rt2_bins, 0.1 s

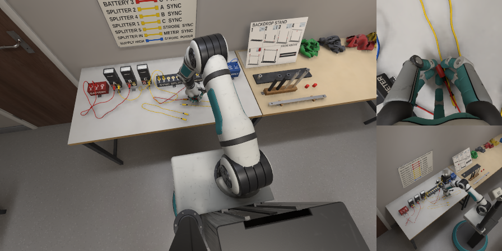R 633 6 779, 0 -34 -94, -4 94 -34, 24, tips 0 -21 146, 18 -6 146, 12 16 146, -12 16 146, -18 -6 146. Base. Camera 5 177 1659, 44 -7 -90, -17 -99 0

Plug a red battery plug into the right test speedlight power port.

0 128 129 128 110 127 128 219 128 128 128 128 128 128 128 128 128 128 128 128 128 128 128 128 128 128
